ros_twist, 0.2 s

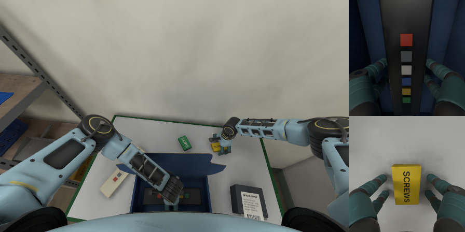R 447 -267 18, 0 0 -100, 98 20 0, 75, tips 19 -45 131, 19 45 131, -19 45 131, -19 -45 131. L 194 11 19, 0 0 -100, 100 -1 0, 66, tips 19 40 131, 19 -42 131, -19 -41 131, -19 41 131. Base. Head 0 53. Camera 127 -1 748, 60 0 -80, 0 -100 0

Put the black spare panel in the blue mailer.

right_twist: {linear: {x: 0.000, y: 0.000, z: -0.003}, angular: {x: 0.00, y: 0.00, z: 0.00}}
right_gripper: {position: 0.069}
right_thumb: {thumb_x: 0.000, thumb_y: 0.033, thumb_z: 0.000}
right_index: {index_x: 0.000, index_y: -0.031, index_z: 0.000}
right_middle: {middle_x: 0.000, middle_y: -0.031, middle_z: 0.000}
right_ring: {ring_x: 0.000, ring_y: 0.031, ring_z: 0.000}
left_twist: {linear: {x: 0.000, y: 0.000, z: 0.000}, angular: {x: 0.00, y: 0.00, z: 0.00}}
left_gripper: {position: 0.051}
left_thumb: {thumb_x: 0.000, thumb_y: 0.025, thumb_z: 0.007}
left_index: {index_x: 0.000, index_y: -0.037, index_z: 0.010}
left_middle: {middle_x: 0.000, middle_y: -0.036, middle_z: 0.010}
left_ring: {ring_x: 0.000, ring_y: 0.035, ring_z: 0.010}
cmd_vel: {linear: {x: 0.000, y: 0.000}, angular: {z: 0.00}}
head: {pan: 0.00, tilt: 0.00}
